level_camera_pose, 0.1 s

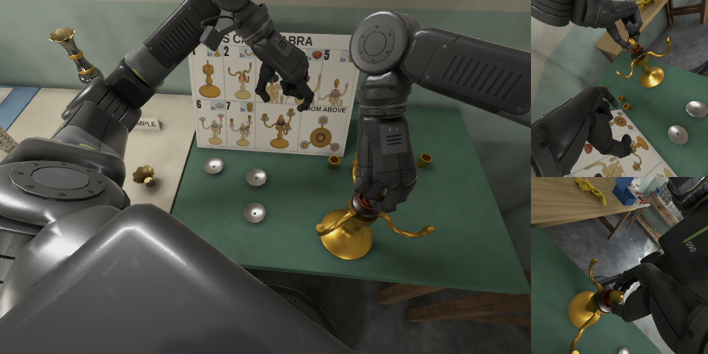R 177 390 211, 0 100 0, 15 0 -99, 21, tips 14 29 124, 24 65 125, 6 65 125, -10 40 63, -21 40 57. L 29 388 414, 0 100 -1, -92 0 40, 40, tips 15 -9 116, 15 -84 117, 6 -44 74, -10 -40 66, -21 -39 59. Base. Head 35 57. Camera 609, -2 85 52, 100 2 0
R544598303500600500515500401021t500500500i500500500m500500500r500500500l500500500 L507597353500600499408500540040t500500500i500500500m500500500r500500500l500500500 B500500500 E500500

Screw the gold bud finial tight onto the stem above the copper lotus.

R544598303500600501469501405006t501509498i499495499m500497499r500500497l500500498 Lr500500499l500499499
